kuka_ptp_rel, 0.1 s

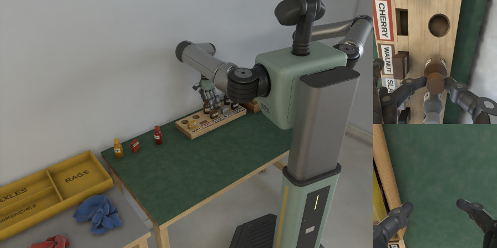R joints 106 61 -116 118 -76 1 -47, 446 -319 149, 0 0 -100, -97 -22 0, 61, tips 0 -40 145, 23 101 131, 0 39 147, -23 103 129. L joints 98 19 -117 76 -68 12 -19, 612 139 112, 1 1 -100, 97 22 1, 20, tips 0 21 144, 23 -78 145, 0 -17 146, -23 -78 145. Torso joints 773. Base. Camera -879 807 1083, 78 -28 -57, -37 -93 -6

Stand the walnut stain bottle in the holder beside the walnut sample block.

R: PTP_REL {A1 -0.01, A2 -0.02, A3 0.00, A4 -0.05, A5 0.01, A6 0.02, A7 -0.03}
R: GRIP(61.8)
L: PTP_REL {A1 -0.08, A2 -0.18, A3 -0.02, A4 -0.26, A5 0.03, A6 0.06, A7 -0.05}
L: GRIP(5.2)
